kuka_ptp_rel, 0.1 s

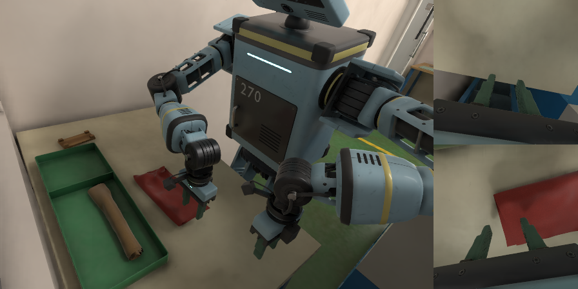R joints 77 -1 -91 81 68 -89 78, 380 74 889, 0 -5 -100, 9 -99 5, 53. L joints 113 65 -123 125 83 -70 -31, 344 311 962, 1 0 -100, -100 1 -1, 38. Torso joints 512. Base. Camera 711 464 1465, -58 -59 -55, -77 62 15

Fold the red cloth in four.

R: PTP_REL {A1 -0.23, A2 0.38, A3 -0.16, A4 0.36, A5 -0.25, A6 0.23, A7 0.04}
R: GRIP(55.7)
